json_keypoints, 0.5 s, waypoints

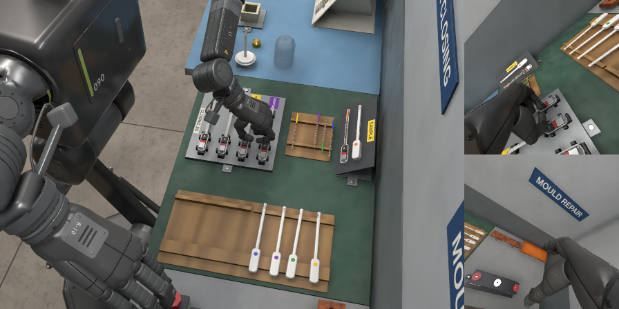R 310 -383 494, 0 0 -100, 100 0 0, 96, tips 15 -12 123, 21 106 124, 4 106 125, -13 107 122, -28 104 102. L 283 214 40, 0 0 -100, -99 -17 0, 0, tips 18 -37 106, 18 -57 108, 6 -43 74, -10 -40 67, -21 -39 59. Base. Camera 532 -590 1102, -22 56 -80, 93 36 0
{"right": {"points": [310.4, -383.3, 614.3, 252.3, -383.0, 494.3, 368.3, -383.0, 494.3], "thumb": [14.9, -12.0, 123.1], "index": [21.1, 105.6, 124.2], "middle": [3.9, 106.3, 125.3], "ring": [-12.5, 106.7, 121.6], "little": [-28.2, 104.4, 102.2]}, "left": {"points": [283.3, 214.2, 160.0, 273.5, 212.6, 40.0, 293.2, 216.0, 40.0], "thumb": [17.7, -37.4, 106.3], "index": [18.4, -56.9, 108.3], "middle": [6.1, -43.2, 73.8], "ring": [-9.8, -40.0, 66.5], "little": [-21.1, -39.0, 59.5]}, "base": [0.0, 0.0, 0.000]}

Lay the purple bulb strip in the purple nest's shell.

{"right": {"points": [310.8, -382.7, 614.3, 252.6, -382.3, 494.4, 368.6, -382.3, 494.2]}, "left": {"points": [384.5, 329.4, 165.2, 381.3, 328.4, 44.6, 404.9, 333.4, 46.4], "thumb": [17.7, -32.4, 106.3], "index": [18.4, -60.9, 107.3], "middle": [6.3, -43.3, 73.8], "ring": [-9.8, -40.0, 66.7], "little": [-20.7, -39.0, 59.5]}, "base": [-0.1, 0.0, 0.000]}
